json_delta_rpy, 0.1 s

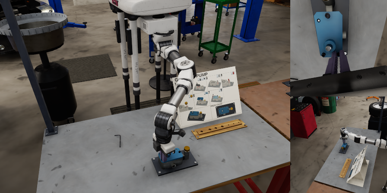R 847 -300 80, 0 2 -100, 100 9 0, 8. Base. Camera 1451 -619 872, -78 31 -55, 39 92 -3

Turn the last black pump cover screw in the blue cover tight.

{"arm": {"position": {"x": -1.0, "y": 0.0, "z": -0.1}, "rotation": {"roll": 0.2, "pitch": -0.2, "yaw": -10.9}, "grip": 0.00}}
